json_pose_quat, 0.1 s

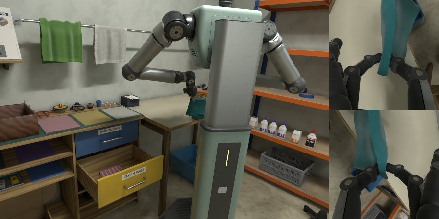R 402 -134 923, 58 33 -75, 79 -1 61, 0, tips 0 -11 144, 23 88 140, 0 7 145, -23 88 141. L 401 -16 921, 55 -37 -75, -80 0 -60, 1, tips 0 10 144, 23 -77 145, 0 -8 146, -23 -87 141. Base. Camera -1007 502 1286, 93 -21 -29, -20 -98 6
{"right": {"position": [0.402, -0.134, 0.923], "rotation": [0.111, 0.626, 0.695, 0.337], "gripper": 0.000, "thumb": [0.000, -0.011, 0.144], "index": [0.023, 0.088, 0.140], "middle": [0.000, 0.007, 0.145], "ring": [-0.023, 0.088, 0.141]}, "left": {"position": [0.401, -0.016, 0.921], "rotation": [0.093, -0.617, 0.702, -0.344], "gripper": 0.001, "thumb": [0.000, 0.010, 0.144], "index": [0.023, -0.077, 0.145], "middle": [0.000, -0.008, 0.146], "ring": [-0.023, -0.087, 0.141]}, "base": [0.000, 0.000, 0.000]}

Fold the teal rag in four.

{"right": {"position": [0.397, -0.137, 0.924], "rotation": [0.112, 0.625, 0.695, 0.338], "thumb": [0.000, -0.007, 0.142], "index": [0.023, 0.088, 0.141], "middle": [0.000, 0.001, 0.143], "ring": [-0.023, 0.089, 0.140]}, "left": {"position": [0.396, -0.019, 0.922], "rotation": [0.096, -0.617, 0.700, -0.347], "gripper": 0.000, "thumb": [0.000, 0.006, 0.142], "middle": [0.000, 0.000, 0.142], "ring": [-0.023, -0.088, 0.140]}}
